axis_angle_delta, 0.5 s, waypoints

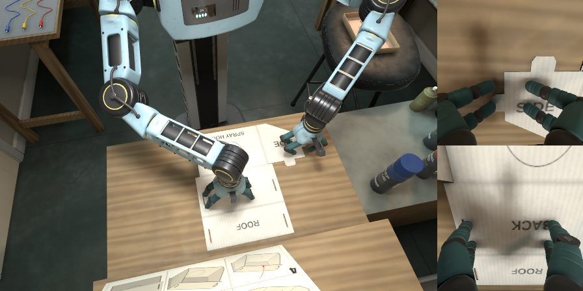R 547 -117 14, 1 0 -100, 14 99 0, 112, tips 18 -67 131, 19 66 131, -19 66 131, -19 -67 131. L 470 157 -1, 1 -6 -100, -14 -99 6, 39, tips 19 27 112, 19 -28 112, -19 -29 113, -19 27 111. Base. Camera 785 -223 801, -45 15 -88, 33 94 -1

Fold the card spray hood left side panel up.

right position: -0.1 0.0 -0.8; rotation: -0.69 0.71 -0.15 0.3; gripper: 10.2; thumb: 0.1 0.4 0.2; index: 0.0 -0.2 0.1; middle: 0.0 -0.1 0.1; ring: 0.0 0.5 0.1
left position: 0.0 -0.6 3.1; rotation: -0.90 -0.24 0.37 0.3; gripper: 3.9; thumb: 0.0 0.0 0.0; index: 0.0 0.1 -0.1; middle: 0.0 0.3 -0.3; ring: 0.0 0.1 0.1
base: 0.0 0.0 0.0
